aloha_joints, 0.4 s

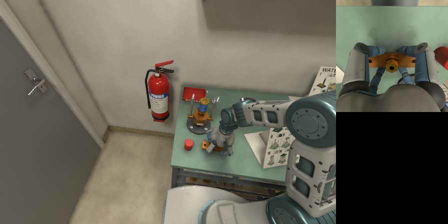R joints 76 -101 24 123 0 33 -20, 396 -26 846, 0 0 -100, 72 70 0, 58, tips 0 -38 157, 38 0 157, 0 40 157, -39 0 157. Torso joints 592. Base. Camera 16 173 1559, 62 8 -78, 13 -99 0
[1.332, -1.764, 0.422, 2.146, 0.005, 0.573, -0.344, 0.36, 0.000, -0.038, 0.157, 0.038, 0.000, 0.157, 0.000, 0.040, 0.157, -0.039, 0.000, 0.157, 0.592, 0.000, 0.000, 0.000]

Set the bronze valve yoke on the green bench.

[1.330, -1.762, 0.422, 2.145, 0.005, 0.576, -0.344, 0.45, 0.000, -0.046, 0.157, 0.045, 0.000, 0.157, 0.000, 0.047, 0.157, -0.047, 0.000, 0.157, 0.592, 0.000, 0.000, 0.000]
